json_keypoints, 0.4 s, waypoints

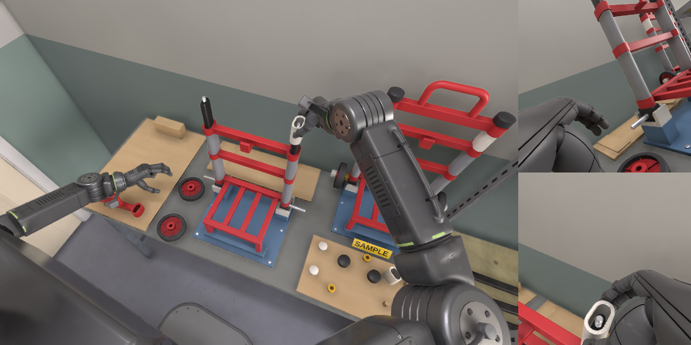R 582 -100 444, -10 49 -87, 98 20 0, 34, tips 14 15 104, 20 62 106, 5 62 105, -9 36 47, -18 35 43. L 445 289 116, 40 -49 -77, -80 23 -56, 60, tips 13 -3 104, 19 -75 105, 5 -76 105, -8 -34 55, -18 -33 50. Base. Camera 162 -223 890, 50 27 -83, 47 -88 0
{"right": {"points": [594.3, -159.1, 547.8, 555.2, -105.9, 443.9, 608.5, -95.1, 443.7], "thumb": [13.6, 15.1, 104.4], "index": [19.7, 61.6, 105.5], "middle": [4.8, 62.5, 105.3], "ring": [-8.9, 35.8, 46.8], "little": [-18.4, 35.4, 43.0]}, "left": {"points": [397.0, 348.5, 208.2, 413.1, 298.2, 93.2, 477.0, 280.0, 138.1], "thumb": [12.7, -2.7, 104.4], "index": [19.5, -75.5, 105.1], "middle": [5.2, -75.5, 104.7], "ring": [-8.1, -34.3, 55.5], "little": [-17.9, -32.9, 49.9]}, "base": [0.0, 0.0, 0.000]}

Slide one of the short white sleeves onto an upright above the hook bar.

{"right": {"points": [594.0, -159.6, 506.2, 561.9, -104.7, 402.5, 601.4, -96.7, 402.3], "thumb": [12.6, 30.1, 101.4], "index": [18.8, 54.7, 104.1], "middle": [4.9, 54.0, 103.1], "ring": [-9.1, 36.0, 46.5], "little": [-17.8, 34.4, 43.0]}, "left": {"points": [396.9, 348.5, 208.3, 412.9, 298.4, 93.2, 477.1, 280.0, 138.4], "thumb": [12.2, -2.0, 104.4], "index": [19.5, -75.6, 105.1], "middle": [5.2, -75.7, 104.7], "ring": [-8.1, -34.3, 55.6], "little": [-17.7, -33.0, 49.3]}, "base": [0.2, 0.2, 0.000]}
